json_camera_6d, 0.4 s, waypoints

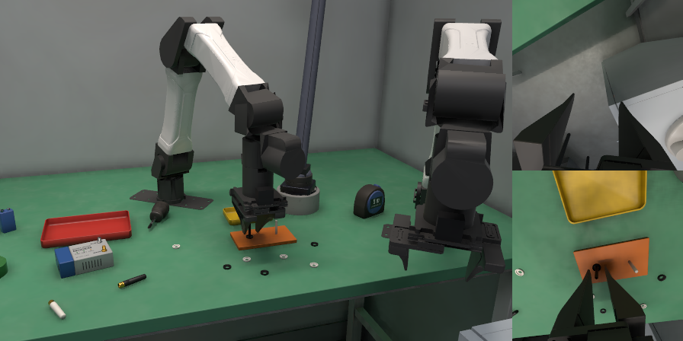R -11 113 964, -1 95 32, 95 -9 29, 24. L 245 131 660, -2 94 33, 94 13 -30, 75. Camera 443, 1 -95 -32
{"right": {"position": [-0.011, 0.113, 0.964], "rotation": [-0.301, -0.306, 0.903, 0.954, -0.089, 0.288], "gripper": 0.024}, "left": {"position": [0.245, 0.131, 0.660], "rotation": [0.330, -0.309, 0.892, 0.944, 0.130, -0.304], "gripper": 0.075}}

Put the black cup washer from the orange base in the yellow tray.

{"right": {"position": [-0.011, 0.119, 0.966], "rotation": [-0.301, -0.306, 0.903, 0.954, -0.089, 0.288], "gripper": 0.024}, "left": {"position": [0.245, 0.131, 0.660], "rotation": [0.330, -0.309, 0.892, 0.944, 0.130, -0.304], "gripper": 0.075}}
